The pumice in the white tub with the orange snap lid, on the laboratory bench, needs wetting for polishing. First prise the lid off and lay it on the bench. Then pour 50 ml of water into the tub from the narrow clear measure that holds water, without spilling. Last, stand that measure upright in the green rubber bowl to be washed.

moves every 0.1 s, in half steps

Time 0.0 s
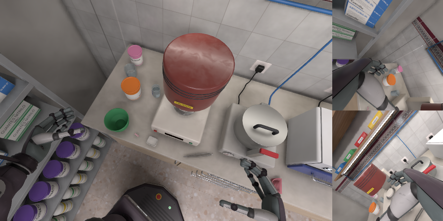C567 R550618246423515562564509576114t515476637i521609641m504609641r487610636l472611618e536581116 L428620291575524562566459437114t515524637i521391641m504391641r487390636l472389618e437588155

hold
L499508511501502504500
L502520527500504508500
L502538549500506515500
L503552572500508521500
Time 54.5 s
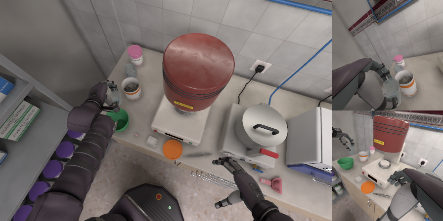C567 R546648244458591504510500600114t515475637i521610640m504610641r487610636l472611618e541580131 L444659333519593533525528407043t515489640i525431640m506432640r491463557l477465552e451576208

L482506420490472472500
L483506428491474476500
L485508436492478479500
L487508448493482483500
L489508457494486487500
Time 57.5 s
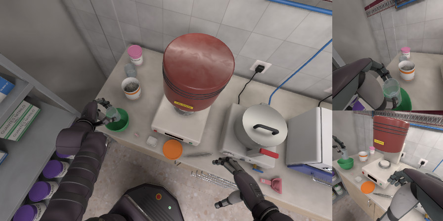C567 R546648244458591504510500600114t515475637i521610640m504610641r487610636l472611618e541580131 L441662315531590530548512413043t515489640i524431640m506432640r491463557l477465552e451576194

hold
hold
hold
hold
hold
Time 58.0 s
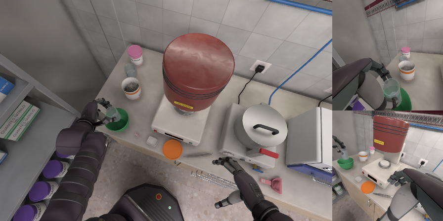C567 R546648244458591504510500600114t515475637i521610640m504610641r487610636l472611618e541580131 L441662315531590530548512413043t515489640i524431640m506432640r491463557l477465552e451576194

hold
hold
hold
hold
hold
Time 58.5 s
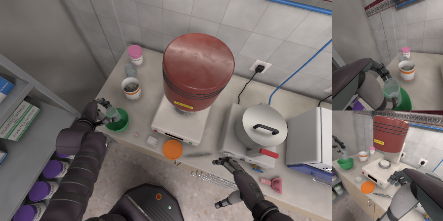C567 R546648244458591504510500600114t515475637i521610640m504610641r487610636l472611618e541580131 L441662315531590530548512413043t515489640i524431640m506432640r491463557l477465552e451576194

hold
hold
hold
hold
hold
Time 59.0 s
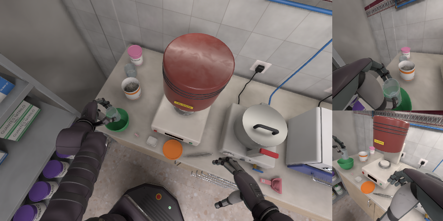C567 R546648244458591504510500600114t515475637i521610640m504610641r487610636l472611618e541580131 L441662315531590530548512413043t515489640i524431640m506432640r491463557l477465552e451576194

hold
hold
hold
hold
hold
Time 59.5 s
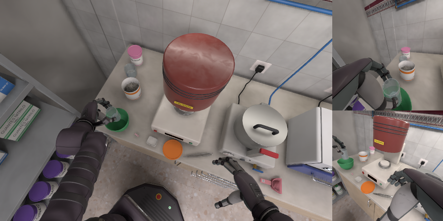C567 R546648244458591504510500600114t515475637i521610640m504610641r487610636l472611618e541580131 L441662315531590530548512413043t515489640i524431640m506432640r491463557l477465552e451576194

hold
hold
hold
hold
hold
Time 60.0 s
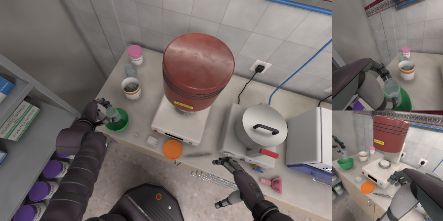C567 R546648244458591504510500600114t515475637i521610640m504610641r487610636l472611618e541580131 L441662315531590530548512413043t515489640i524431640m506432640r491463557l477465552e451576194

hold
hold
hold
hold
hold
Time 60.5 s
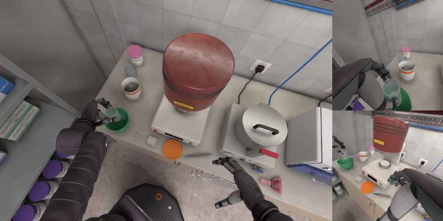C567 R546648244458591504510500600114t515475637i521610640m504610641r487610636l472611618e541580131 L441662315531590530548512413043t515489640i524431640m506432640r491463557l477465552e451576194

hold
hold
hold
hold
hold
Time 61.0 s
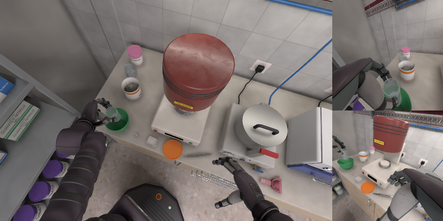C567 R546648244458591504510500600114t515475637i521610640m504610641r487610636l472611618e541580131 L441662315531590530548512413043t515489640i524431640m506432640r491463557l477465552e451576194

hold
hold
hold
L499518496501500502500
L499538496500500506500t499480497
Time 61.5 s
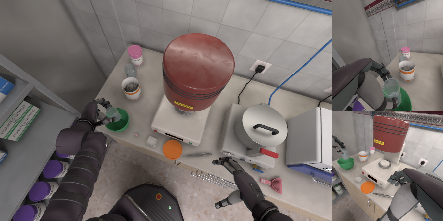C567 R546648244458591504510500600114t515475637i521610640m504610641r487610636l472611618e541580131 L441662315531590530548512413043t515489640i524431640m506432640r491463557l477465552e451576194

L501562498500500508500
L501576498500500508500
L501582498
L499580496
L499570498t502481497
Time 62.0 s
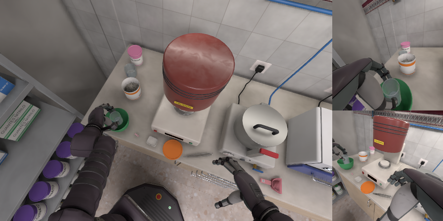C567 R546648244458591504510500600114t515475637i521610640m504610641r487610636l472611618e540580131 L441677315527591530548515413043t513489640i524431640m506432640r491463557l477465552e457577204

L497558497
L498542499
L497528497
L499516498
L499508498
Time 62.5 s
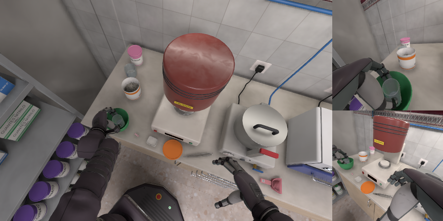C567 R546648244458591504510500600114t515475637i521610640m504610641r487610636l472611618e540580131 L441686315527591530548515413043t514489640i524431640m506432640r491463557l477465552e457578212

hold
hold
hold
Lt502481497m500509497
Lt501491499i500504499m500505498
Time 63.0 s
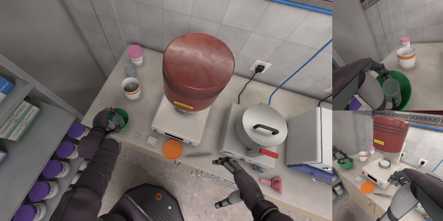C567 R546648244458591504510500600114t515475637i521610640m504610641r487610636l472611618e541580131 L441687315527591530548515413043t514489640i524431640m506432640r491463557l477465552e458578212

Lt500501500i500499500m500499500
Lt500502500i500497500m500498500
Lt500504500i500496500m500496500
Lt500509500i500490500m500488500r500502504l500502503
Lt500507500i500492500r500504507l501503506
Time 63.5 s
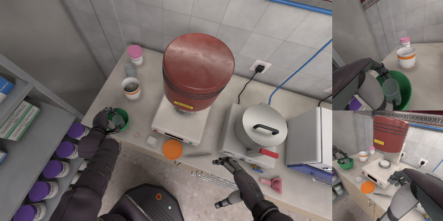C567 R546648244458591504510500600114t515475637i521610640m504610641r487610636l472611618e541580131 L441687315527591530548515413055t514495640i524425640m506426640r491464558l477465553e458578212

Lt501502500m500493500r500504508l501503507
Lr500501507l500501506
Lr500500506l500501504
Lr500500504l500500503
hold
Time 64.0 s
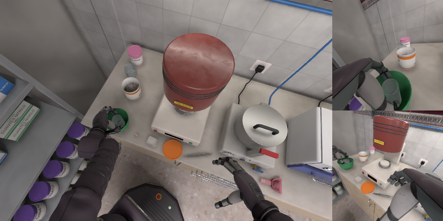C567 R546648244458591504510500600114t515475637i521610640m504610641r487610636l472611618e541580131 L441686315527591530548515413062t515497640i524420640m506419640r491467569l478468562e457578212

hold
L499498498
L499494498
L499490498
L499484498
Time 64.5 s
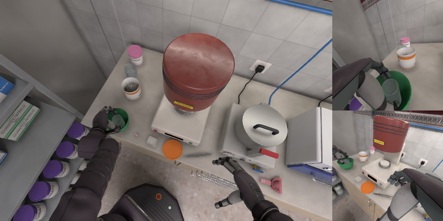C567 R546648244458591504510500600114t515475637i521610640m504610641r487610636l472611618e541580131 L441686315527591530548515413062t515497640i524420640m506419640r491468570l478468562e458578212

L499470498
L499454498
L494434495
L489416493
L482404489
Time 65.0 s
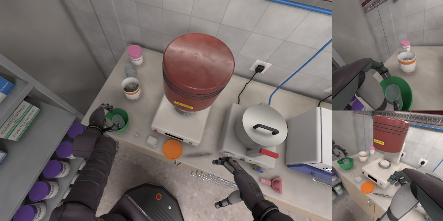C567 R546648244458591504510500600114t515475637i521610640m504610641r487610636l472611618e541580131 L440676315527591530548515413062t515497640i524420640m506419640r491468570l478468562e456577203

L472402481
L464412477
L460424477
L462440478
L467452481
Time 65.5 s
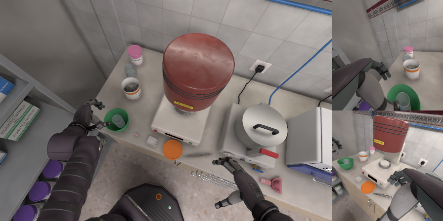C567 R546648244458591504510500600114t515475637i521610640m504610641r487610636l472611618e541580131 L435660311527591530548515413062t515497640i524420640m506419640r491468570l478468562e449577189

L477468486
L487482491
hold
hold
hold
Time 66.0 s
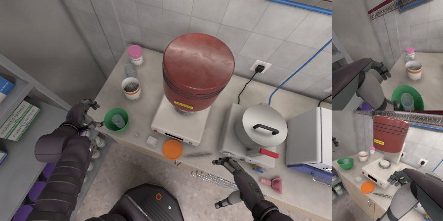C567 R546648244458591504510500600114t515475637i521610640m504610641r487610636l472611618e541580131 L431655309527591530548515413062t515497640i524420640m506419640r491468570l478468562e447577186

hold
hold
hold
hold
hold
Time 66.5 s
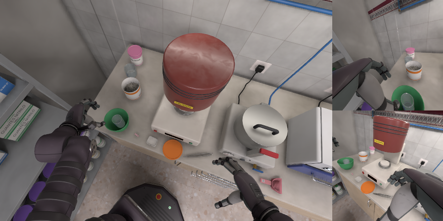C567 R546648244458591504510500600114t515475637i521610640m504610641r487610636l472611618e541580131 L431655310527591530548515413062t515497640i524420640m506419640r491468570l478468562e447577186

hold
hold
hold
hold
hold
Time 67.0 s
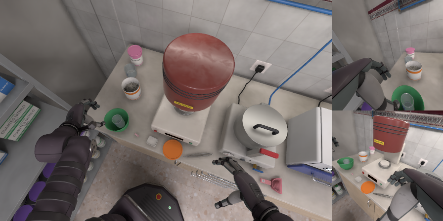C567 R546648244458591504510500600114t515475637i521610640m504610641r487610636l472611618e541580131 L431655310527591530548515413062t515497640i524420640m506419640r491468570l478468562e447577186

hold
hold
hold
hold
hold
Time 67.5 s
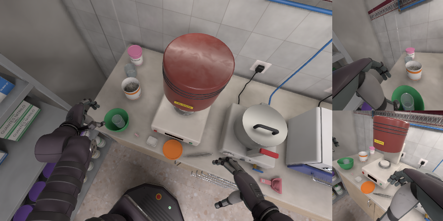C567 R546648244458591504510500600114t515475637i521610640m504610641r487610636l472611618e541580131 L431655310527591530548515413062t515497640i524420640m506419640r491468570l478468562e447577186

hold
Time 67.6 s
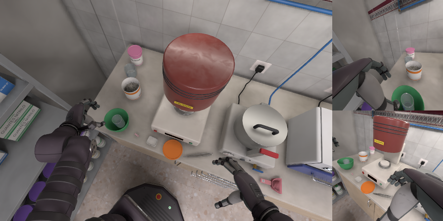C567 R546648244458591504510500600114t515475637i521610640m504610641r487610636l472611618e541580131 L431655310527591530548515413062t515497640i524420640m506419640r491468570l478468562e447577186

hold
hold
hold
hold
hold
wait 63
done
